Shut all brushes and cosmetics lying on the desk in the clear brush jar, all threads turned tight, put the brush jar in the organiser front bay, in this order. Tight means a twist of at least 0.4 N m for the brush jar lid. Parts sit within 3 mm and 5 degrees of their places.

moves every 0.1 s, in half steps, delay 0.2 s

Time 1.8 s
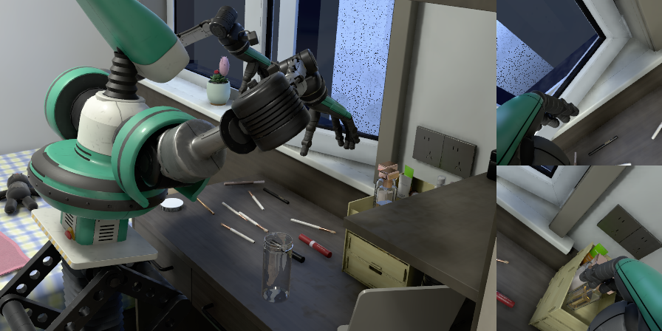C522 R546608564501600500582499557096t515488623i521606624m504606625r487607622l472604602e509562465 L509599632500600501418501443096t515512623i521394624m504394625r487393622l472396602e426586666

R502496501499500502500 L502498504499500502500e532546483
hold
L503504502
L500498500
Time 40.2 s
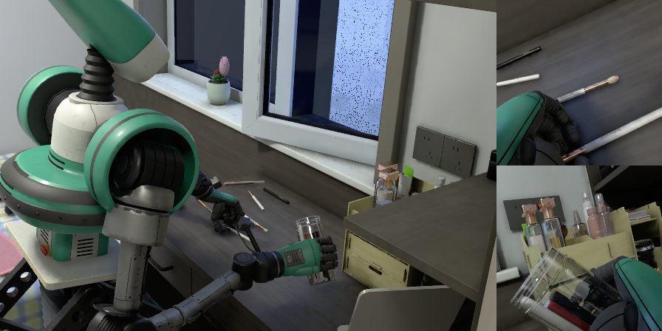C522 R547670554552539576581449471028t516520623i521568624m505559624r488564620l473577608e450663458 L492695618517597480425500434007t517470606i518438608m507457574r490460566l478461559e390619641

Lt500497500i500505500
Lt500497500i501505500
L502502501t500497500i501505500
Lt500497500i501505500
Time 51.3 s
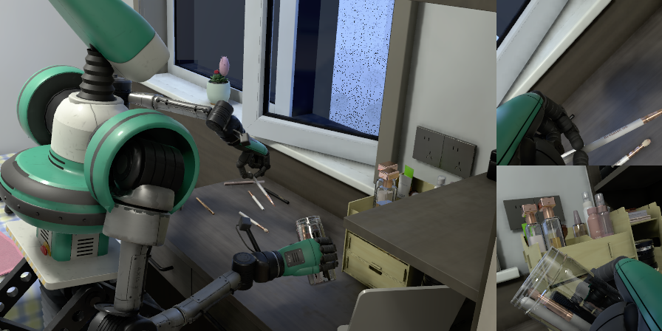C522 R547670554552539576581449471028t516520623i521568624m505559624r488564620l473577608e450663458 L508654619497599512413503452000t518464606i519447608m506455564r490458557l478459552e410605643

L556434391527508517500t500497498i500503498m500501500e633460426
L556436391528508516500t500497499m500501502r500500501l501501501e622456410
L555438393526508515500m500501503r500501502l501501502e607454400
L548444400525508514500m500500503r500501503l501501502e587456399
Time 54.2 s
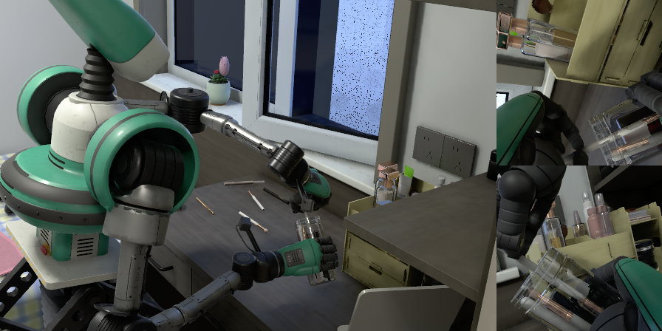C522 R547670554552539576581449471028t516520623i521568624m505559624r488564620l473577608e450663458 L537651563481585550407501464000t518464607i519447608m506456566r490459560l478460554e466600593

L496484514t500502500i500498500
L487478532497500498500t500503500i500497500
L477478554492498495500t500505500i499492499m500500502r500500502l500500501
L467496581482494491500t499509500i498488499r500501503l500500502
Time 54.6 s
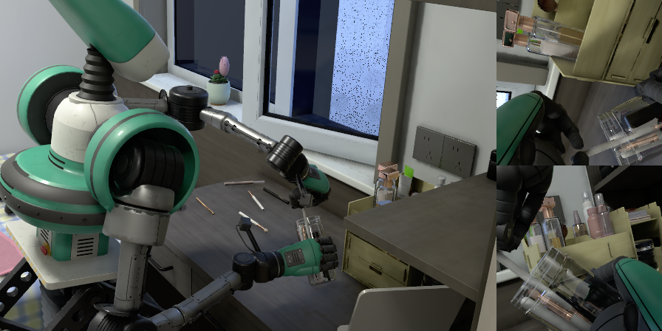C522 R547670554552539576581449471028t516520623i521568624m505559624r488564620l473577608e450663458 L536648565482585549407501464000t518465606i519446608m506456567r490459560l478460554e465599595

L457520601475492486500t499507500m500499504r500501505
L451538613470490483500t499503500m500501505r500501503l500500502e406530623
L447544618468490484500m500501505r500500502e387532615
L444546621468490484500t500499500r500500502l500500502e373534601
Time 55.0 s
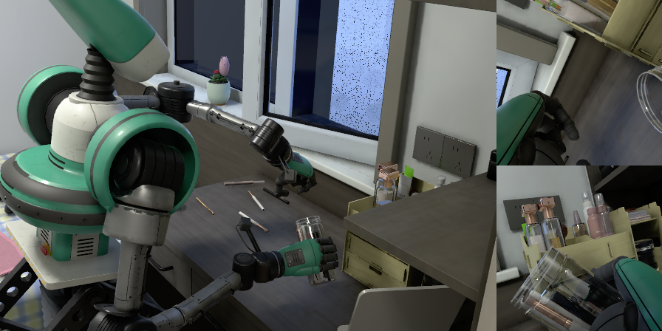C522 R547670554552539576581449471028t516520623i521568624m505559624r488564620l473577608e450663458 L529650582487593535408503460014t517474606i517434607m506456570r490460564l478460556e455601614

L444548621468490484500e365528584
L444550621468490484500e361522565
L444548621469490482500l501501502e361518546
L444548621469490482500e366510530
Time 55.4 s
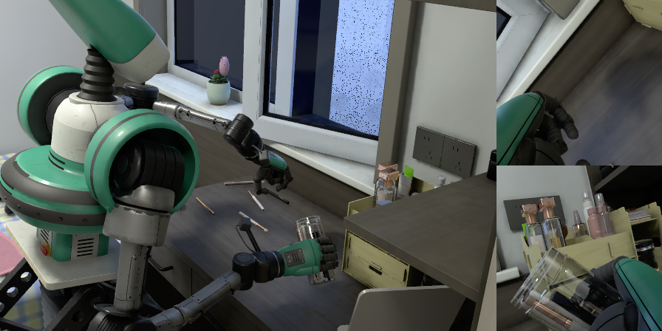C522 R547670554552539576581449471028t516520623i521568624m505559624r488564620l473577608e450663458 L517660607497599510412502453013t517473606i517433608m506457574r490460566l478460558e429608636

L444552616469490485500l500501501e381502518
L453556603474490485500
L463562579479492489500
L477568547485496493500l501500500
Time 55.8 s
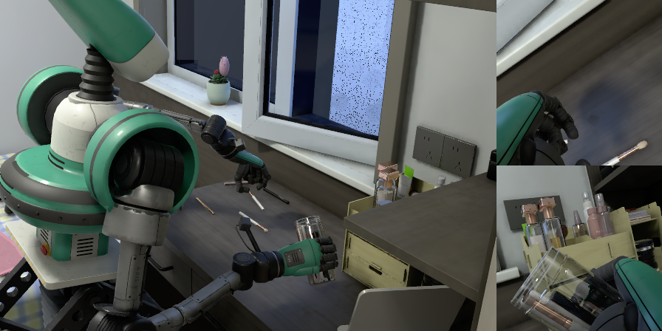C522 R547670554552539576581449471028t516520623i521568624m505559624r488564620l473577608e450663458 L506671630509599487416501446013t517473606i517433608m506457574r490460566l478461560e401610644

L489570521493498496500
L497556508
L500536500
L501518498
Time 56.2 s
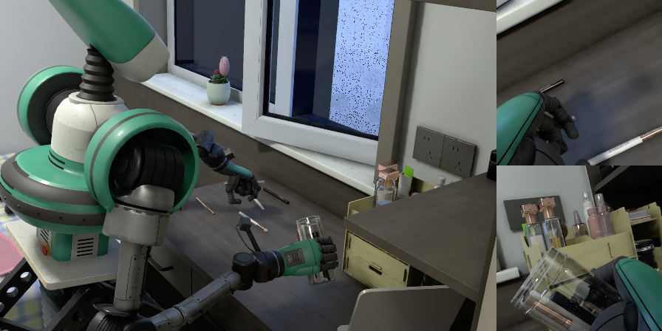C522 R547670554552539576581449471028t516520623i521568624m505559624r488564620l473577608e450663458 L502686639514597478418500443013t517473606i517433608m506457574r490460566l479461560e393614643

hold
hold
hold
L501506498
L502514497
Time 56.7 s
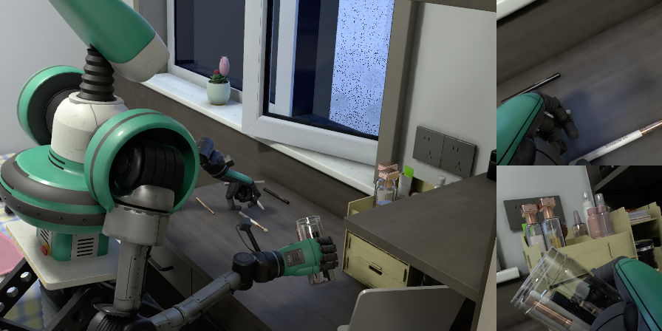C522 R547670554552539576581449471028t516520623i521568624m505559624r488564620l473577608e450663458 L502689639515597478418500443013t517473606i517433608m506457574r490460566l479461560e394616642

L502522497
L504526498
L504524498
L501516498
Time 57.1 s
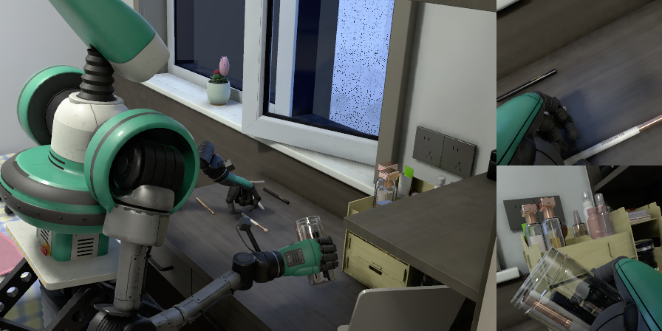C522 R547670554552539576581449471028t516520623i521568624m505559624r488564620l473577608e450663458 L502693639515597478418500443013t517473606i517433608m506457574r490460566l479461560e395617642

L500508500
hold
hold
hold
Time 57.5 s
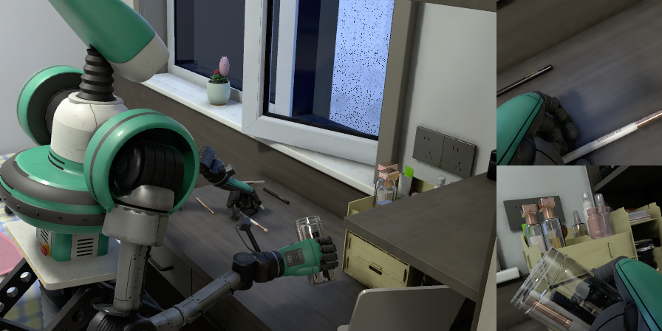C522 R547670554552539576581449471028t516520623i521568624m505559624r488564620l473577608e450663458 L503695638515597478418500443013t517473606i517433607m506457574r490460566l479461560e396619641

Lt500495500i500505500
hold
hold
Li501505501
Lt500499501
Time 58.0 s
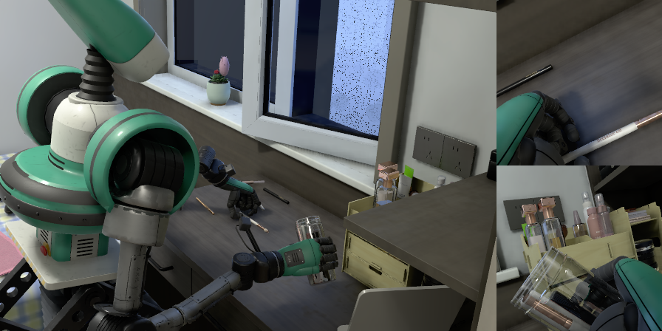C522 R547670554552539576581449471028t516520623i521568624m505559624r488564620l473577608e450663458 L503695638515597479418500443008t518470606i518436607m506457574r490460566l479461560e396619641

Lt500499500i501505500
Lt500497500i500505500
Li500505500
Lt500496500i500505500
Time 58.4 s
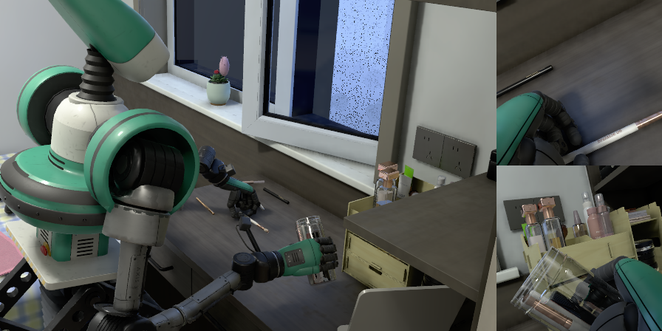C522 R547670554552539576581449471028t516520623i521568624m505559624r488564620l473577608e450663458 L503695638515597479418500443003t518467606i519442608m506457574r490460566l479461560e396619641

Li501505500
Lt500501500i500501500
Lt500498499i500502498m500500499r500500498l500500499
L498498499i500502498m500500497r500500497l500500497
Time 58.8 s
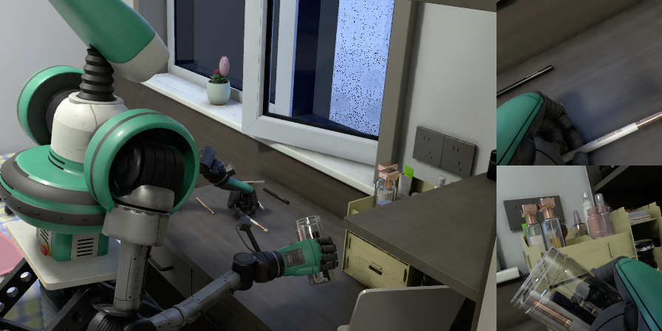C522 R547670554552539576581449471028t516520623i521568624m505559624r488564620l473577608e450663458 L503695638515597479418500443000t518465606i519446608m507457574r490460566l479461560e396619641

L498490499t500496499i500503499
L500472496502502501500m500500497r500500497l500500497
L506450487503502502500t501496498i501504498m500500497r500500497e500478507
Rt500529493m500489494r501495499l501497500 L515430469508502505500t500497499i500503499m500500497l500499498e512474508
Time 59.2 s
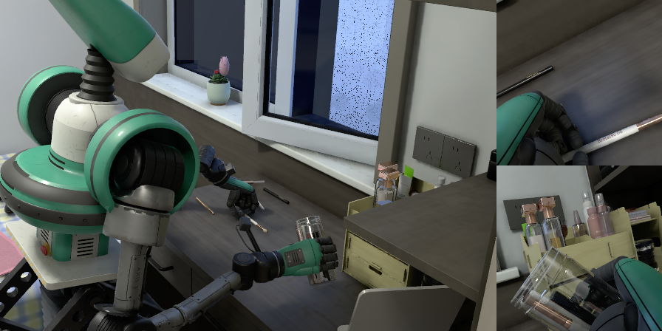C522 R547670554552539576581449471028t516520623i521568624m505559624r488564620l473577608e450663458 L503695638515597479418500443000t518465606i519446607m507457571r490460564l479461557e396619641

L526416448518504509500m500500497r500499498l500499498e530478505
L534408429523508512500i501504498m500499498e551480502
L540402419526508515500m500499498r499499498e572478499
L541400415528508516500t501496498m500499498l500499498e590474494
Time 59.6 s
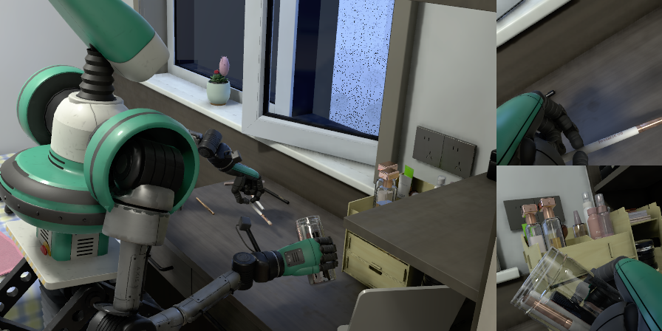C522 R547670554552539576581449471028t516520623i521568624m504559624r488564621l474577608e450663458 L506679630510599488416501446000t518464606i519446608m507457567r490459560l479460554e398614643

L540402412528508516500t501495498i501505497m500500497r500499498e601470484
L541406410528510516500t501494497r500499498l500499498e611464472
L544408407530510517500m500500498r500499498e618456457
L544414402531510518500t500495498e622452440
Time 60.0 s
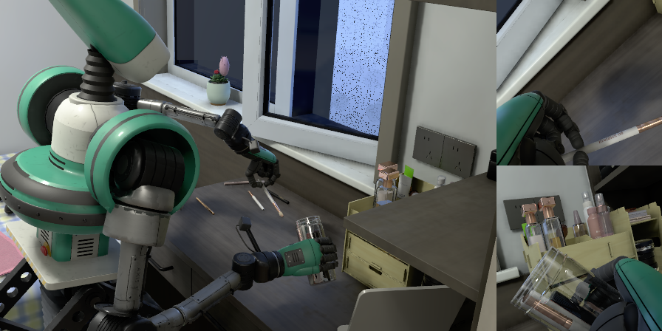C522 R547670554552539576581449471028t516520623i521568624m504559624r488564621l474577608e450663458 L513660616500600506413503451000t518464606i519446608m507455565r490459559l478459553e416609641

L546418396531510518500t500497499i500504498e621448423
L545426398531510518500i500503498m500500502r500500501l501501501e612448411
L543430404530510517500m500500503r500500502l501501502e596448403
L536440418526508515500
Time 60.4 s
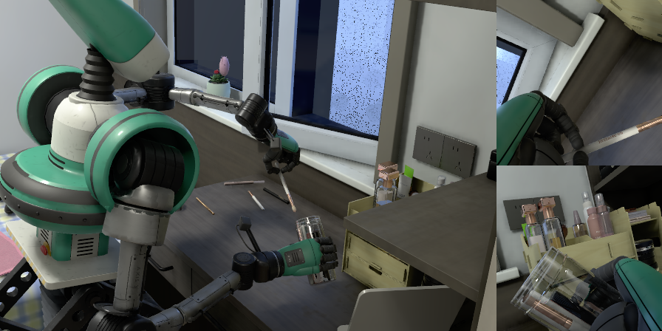C522 R547670554552539576581449471028t516520623i521568624m504559624r488564621l474577608e450663458 L523641596489595529409503458000t518464606i519446608m507455563r490458557l478458552e442598629

L524456441518506509500m500500502r500500502l500500502
L512478467511504505500
L505490489
hold
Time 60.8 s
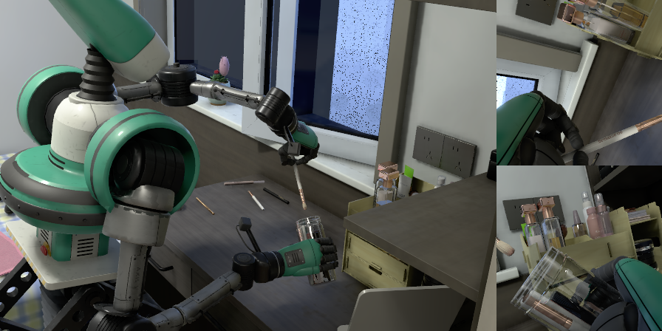C522 R547670554552539576581449471028t516520623i521568624m504559624r488564621l474577608e450663458 L531628579482586548407501463000t518464606i519446608m507456566r490458559l478459554e458589611

hold
hold
L503504492
L505510484
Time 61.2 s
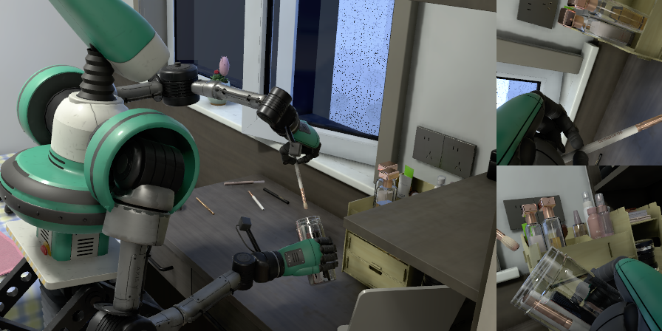C522 R547670554552539576581449471028t516520623i521568624m504559624r488564621l474577608e450663458 L531627579482585550407501464000t518464606i519446608m507456567r490458560l478459554e459588608

L510524473e512498477
Rr500494498l499498501 L514538464e515500469
L515548458e519516463
L515554455
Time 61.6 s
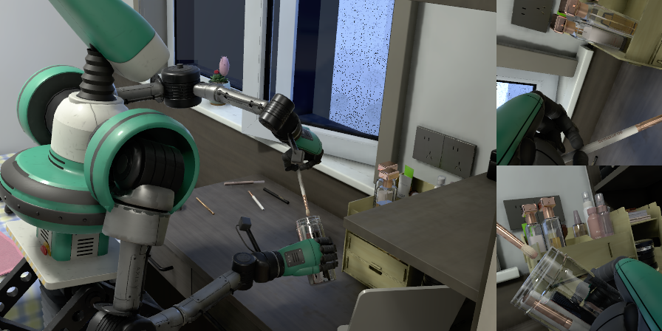C522 R547670554552539576581449471028t516520623i521568624m504559624r488564621l473577608e450663458 L533631575482585550407501464000t518464606i519446608m507456567r490458560l478459554e461589606

L514558457
L514556459
L512546467
L508532477500500500500
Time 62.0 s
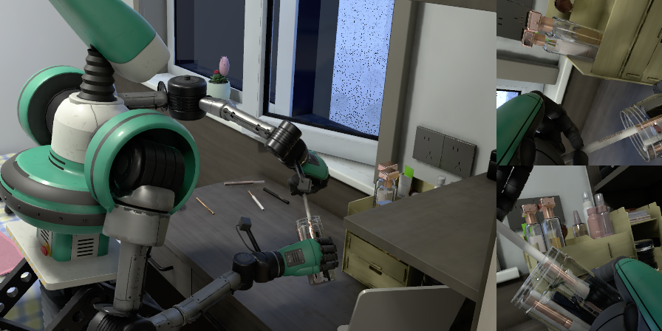C522 R547670554552539576581449471028t516520623i521568624m504559624r488564621l473578609e450663458 L536643565482585550407501464000t518464606i519446608m507456567r490458560l478459554e465593597

L503518488
hold
Rm500490495l500499500 L500500500
hold
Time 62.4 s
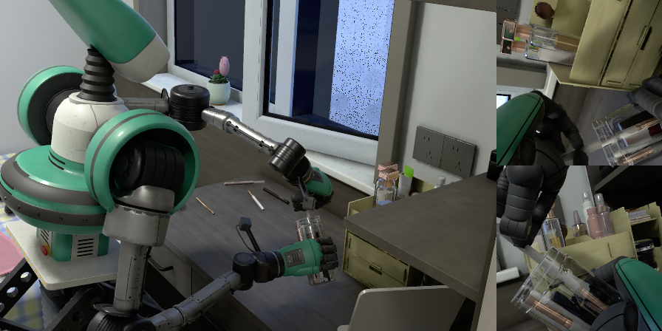C522 R547670554552539576581449471028t516520623i521568624m504559624r488564621l473578609e450663458 L538649561481585550407501464000t518464606i519446608m507456567r490458560l478459554e467598591

Lt500498499i500503499m500500501
L499498502t500499500i500501500
L498494503t500501500i500499500m500500499
L496488507t500502500i500498500m500500499
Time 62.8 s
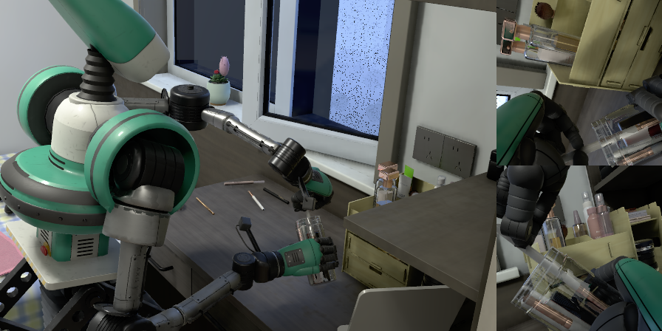C522 R547670554552539576581449471028t515521623i521568624m503559624r488564621l473578609e450663458 L538649561482585550407501464000t518464606i519446608m507456567r490458560l478459554e467598591

L494482513t500503500
L490476534497500498500t500504500i499495500m500500501r500500501l500500501
L483476560492500497500t500508501i499489499m500501504r500501503l500501502
L478494590486500496500t500507500m499500506r500502503l501502503
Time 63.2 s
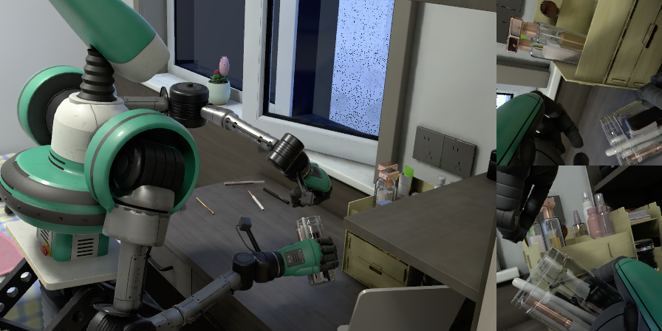C522 R547670554552539576581449471028t515521623i521568624m503559624r488564621l473578609e450663458 L537646563482585549407501464001t518467606i519444609m507456566r490458560l478459554e466597593

L472514613481500493500t500503500m499500506r500502503l501501503
L468528627477502492500r500501503l501501502
L468532631475502491500l500500502
L468536634475502491500m500500501e391522599
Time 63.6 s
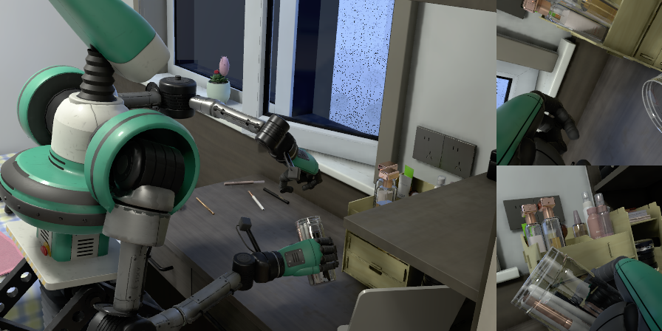C522 R547670554552539576581449471028t515521623i521568624m503559624r488564621l473578609e450663458 L533646580485590541407501464013t518473607i518434608m506456572r490460563l479461557e457598612

L466538633475502491500r500500501e390518582
L466538633475500491500e389520564
L466538633475500491500e395522549
L466536633475502491500e402516537
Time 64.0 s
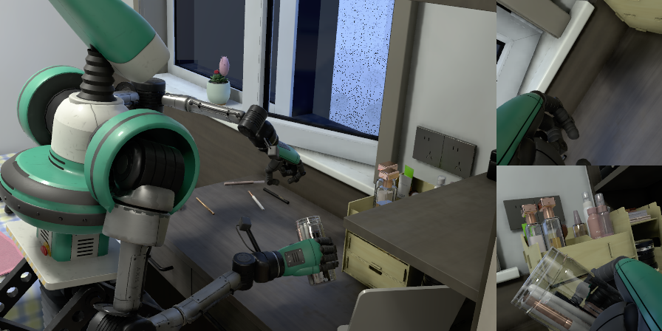C522 R547670554552539576581449471028t515521623i521568624m503559624r488564621l473578609e450663458 L526654607492597523406500466012t518472607i518434608m506456574r490460565l479461559e435603634

L465538632473502490500e414512526
L466538630473502490500
L466538630473502490500
L466540630475502491500
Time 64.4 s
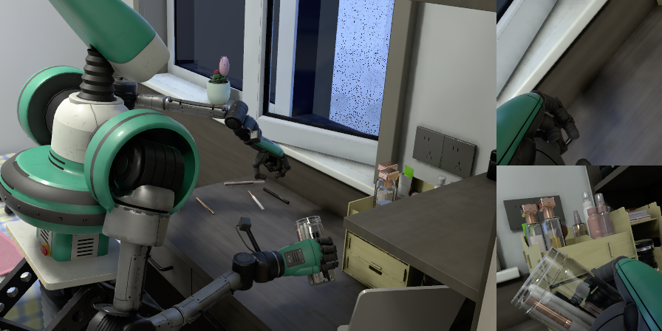C522 R547670554552539576581449471028t515521623i521568624m503559624r488564621l473578609e450663458 L518663638499600501406499467012t518472607i518434608m506456574r490460566l479461559e414607642

L466540626475502491500
L471548608478502490500
L476556585481502493500
L485566552489502495500
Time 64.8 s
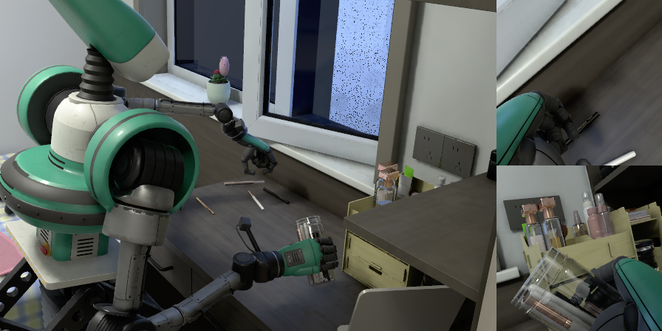C522 R547670554552539576581449471028t515521623i521568624m503559624r488564621l473578609e450663458 L511672665505598482405499468012t518472607i518434608m506456574r490460566l479461559e406611643

L493570522
L498556506500500500500
L499536502
L500518500
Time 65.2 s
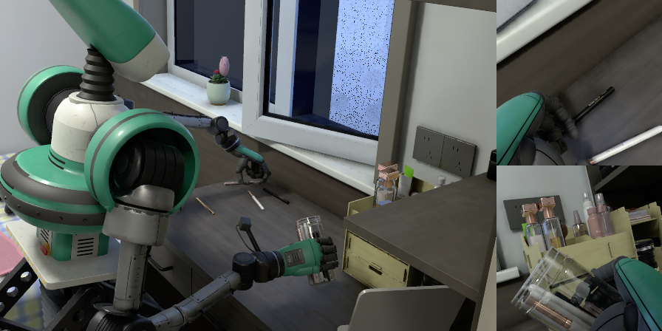C522 R547670554552539576581449471028t515521623i521568624m503559624r488564621l473578609e450663458 L509686675508596475405500469012t518472607i518434608m506456574r490460566l479461559e412619639

hold
hold
hold
hold
L500506500
